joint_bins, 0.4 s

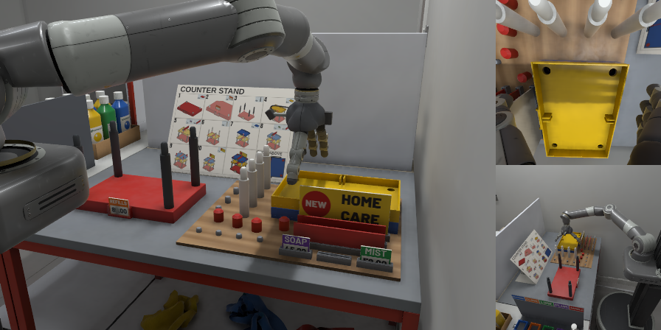R joints 57 78 67 65 -94 90 -23, 678 -325 112, -1 1 -100, 100 -4 -1, 152, tips 0 -120 156, 30 118 160, 0 117 161, -30 119 160. Torso joints 823. Base. Camera -369 -525 491, 90 30 -33, 31 -95 -1

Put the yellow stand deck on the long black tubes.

127 137 128 121 123 125 122 255 128 128 128 128 128 128 128 128 128 128 128 128 128 128 128 128
